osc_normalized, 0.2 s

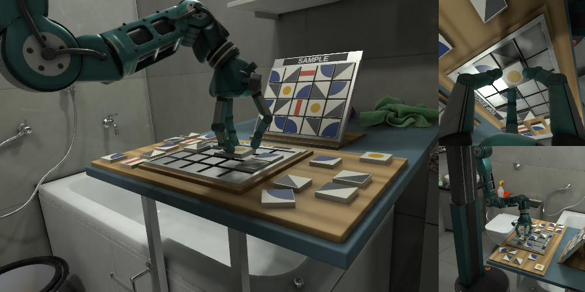R 448 -50 70, 3 0 -100, -61 79 -2, 43, tips 0 -28 153, 26 15 152, -27 15 153. Base. Camera 43 -473 211, 62 75 -24, 75 -65 -8

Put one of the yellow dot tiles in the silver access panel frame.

[-0.038, 0.069, -0.009, -0.003, 0.006, 0.000, 0.62, 0.000, 0.000, 0.000, 0.000, 0.000, 0.000, 0.000, 0.000, 0.000, 0.000, 0.000, 0.000]
